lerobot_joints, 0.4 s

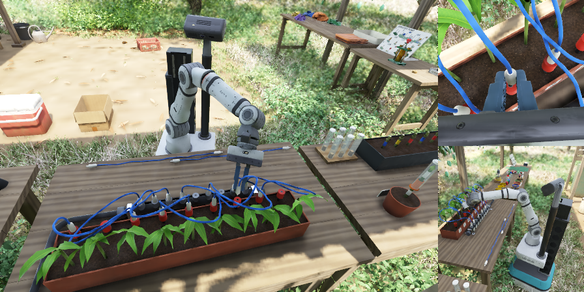R joints -37 20 77 -40 57 63, 648 298 179, 70 -15 -70, -20 -98 0, 12. Torso joints 186. Base. Camera 1111 208 726, -77 3 -64, -2 100 6
{"j1.pos": -37.4, "j2.pos": 19.8, "j3.pos": 76.7, "j4.pos": -40.2, "j5.pos": 57.0, "j6.pos": 63.5, "grip.pos": 11, "t1.pos": 186.3, "forward.pos": 0.0, "left.pos": 0.0, "turn_left.pos": 0.0}

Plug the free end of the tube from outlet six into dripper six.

{"j1.pos": -37.3, "j2.pos": 20.0, "j3.pos": 77.2, "j4.pos": -40.4, "j5.pos": 56.4, "j6.pos": 63.8, "grip.pos": 0, "t1.pos": 186.3, "forward.pos": 0.0, "left.pos": 0.0, "turn_left.pos": 0.0}
